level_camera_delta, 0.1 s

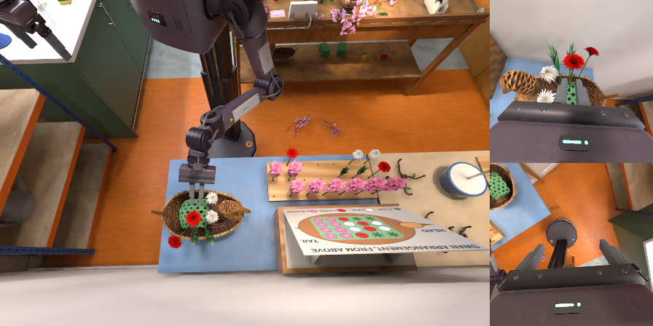R -530 424 505, 0 100 0, -92 0 39, 110. L -174 730 165, -12 63 -77, -99 -16 3, 15. Base. Camera 960, -2 92 38, 100 2 0

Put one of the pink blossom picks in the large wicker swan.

R501500500500500500500 L511487515484505508509 B500500500
